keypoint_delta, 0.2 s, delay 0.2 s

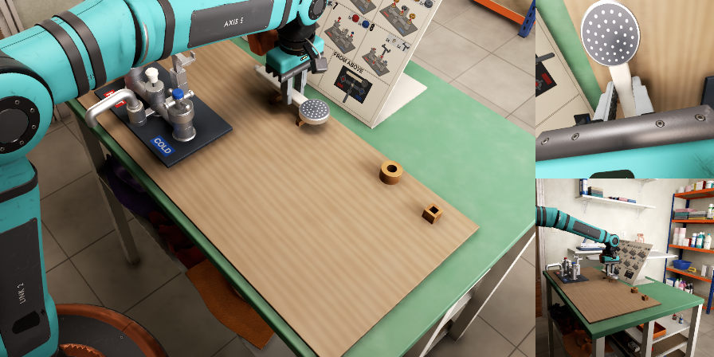R 57 737 822, 0 100 0, -76 0 -65, 23. Camera 790, 1 78 63, 100 -1 0

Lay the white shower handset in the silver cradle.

R456407502493499493509499507
